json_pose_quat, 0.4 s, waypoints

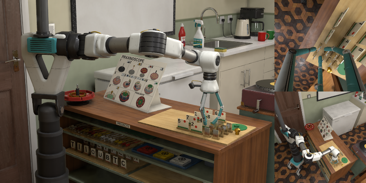R 133 -744 902, 0 0 -100, 90 -43 0, 33, tips 0 -23 199, 19 12 199, -20 11 200. Base. Camera -1827 -902 1543, 94 24 -25, 24 -97 0
{"arm": {"position": [0.133, -0.744, 0.902], "rotation": [0.000, -0.846, -0.533, 0.001], "gripper": 0.033, "thumb": [0.000, -0.023, 0.199], "index": [0.019, 0.012, 0.199], "middle": [-0.020, 0.011, 0.200]}, "base": [0.000, 0.000, 0.000]}

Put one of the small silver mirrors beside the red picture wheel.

{"arm": {"position": [0.133, -0.743, 0.882], "gripper": 0.020, "thumb": [0.000, -0.016, 0.199], "index": [0.015, 0.009, 0.199], "middle": [-0.014, 0.008, 0.200]}}
